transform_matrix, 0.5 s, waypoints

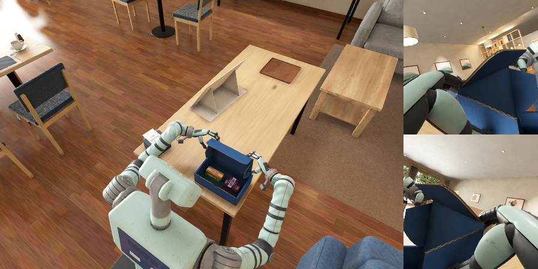R 564 -104 205, 1 76 -65, 65 49 59, 62, tips 11 2 104, 18 76 106, 4 76 105. L 566 103 205, -1 -76 -65, -64 50 -59, 61, tips 11 -1 104, 18 -76 106, 3 -75 105. Base. Camera -112 -298 1195, 54 37 -76, 56 -83 -1
right matrix: -0.763 0.646 0.007 0.564 0.421 0.490 0.763 -0.104 0.489 0.585 -0.646 0.205; gripper: 0.062; thumb: 0.011 0.002 0.104; index: 0.018 0.076 0.106; middle: 0.004 0.076 0.105
left matrix: -0.771 -0.637 -0.007 0.566 -0.407 0.501 -0.764 0.103 0.490 -0.586 -0.645 0.205; gripper: 0.061; thumb: 0.011 -0.001 0.104; index: 0.018 -0.076 0.106; middle: 0.003 -0.075 0.105
base: 0.000 0.000 0.000

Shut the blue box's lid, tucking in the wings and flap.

right matrix: -0.763 0.646 0.005 0.524 0.420 0.490 0.764 -0.101 0.491 0.585 -0.645 0.169; gripper: 0.059; thumb: 0.014 0.004 0.104; index: 0.018 0.075 0.106
left matrix: -0.771 -0.636 -0.008 0.526 -0.405 0.500 -0.766 0.101 0.491 -0.587 -0.643 0.169; gripper: 0.059; thumb: 0.013 -0.004 0.104
